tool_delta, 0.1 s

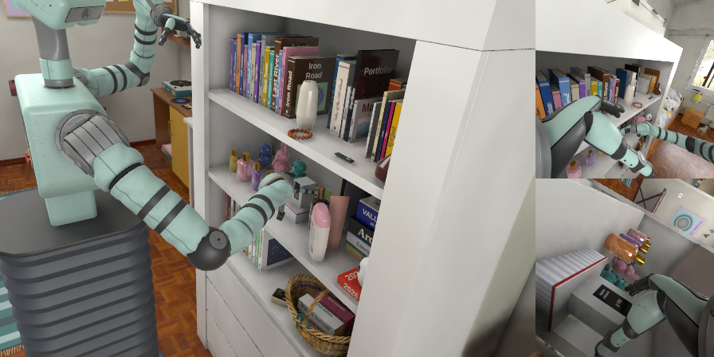R 138 549 1084, 80 31 51, -53 -1 85, 81, tips 13 -11 103, 17 89 104, 3 90 105. L -240 160 1162, 12 60 -79, -99 4 -11, 81, tips 13 10 103, 18 -89 104, 3 -89 105. Camera 658, 3 44 90, 100 -6 0

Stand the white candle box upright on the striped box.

R500500500t500500499i500500500m500500500 L500500500500500500500
